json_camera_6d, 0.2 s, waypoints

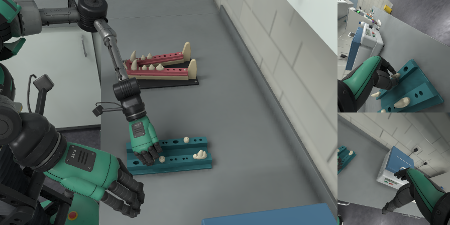R -113 139 530, -3 70 71, 100 5 -1, 96, tips 15 -12 123, 21 106 124, 4 106 125, -13 107 122, -28 104 102. L -57 138 925, 32 65 70, -12 -70 70, 3, tips 15 -34 125, 15 -61 126, 7 -43 74, -10 -40 66, -22 -39 59. Camera 800, 3 -70 -71
{"right": {"position": [-0.113, 0.139, 0.530], "rotation": [0.039, -0.709, 0.704, 0.999, 0.047, -0.008], "gripper": 0.096, "thumb": [0.015, -0.012, 0.123], "index": [0.021, 0.106, 0.124], "middle": [0.004, 0.106, 0.125], "ring": [-0.013, 0.107, 0.122], "little": [-0.028, 0.104, 0.102]}, "left": {"position": [-0.057, 0.138, 0.925], "rotation": [-0.941, 0.305, 0.145, -0.118, -0.701, 0.704], "gripper": 0.003, "thumb": [0.015, -0.034, 0.125], "index": [0.015, -0.061, 0.126], "middle": [0.007, -0.043, 0.074], "ring": [-0.010, -0.040, 0.066], "little": [-0.022, -0.039, 0.059]}}

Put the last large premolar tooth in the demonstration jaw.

{"right": {"position": [-0.113, 0.139, 0.530], "rotation": [0.040, -0.709, 0.704, 0.999, 0.048, -0.009], "gripper": 0.096, "thumb": [0.015, -0.012, 0.123], "index": [0.021, 0.106, 0.124], "middle": [0.004, 0.106, 0.125], "ring": [-0.013, 0.107, 0.122], "little": [-0.028, 0.104, 0.102]}, "left": {"position": [-0.057, 0.138, 0.925], "rotation": [-0.941, 0.304, 0.145, -0.118, -0.701, 0.703], "gripper": 0.000, "thumb": [0.016, -0.041, 0.123], "index": [0.016, -0.055, 0.123], "middle": [0.007, -0.043, 0.071], "ring": [-0.010, -0.040, 0.064], "little": [-0.021, -0.039, 0.056]}}
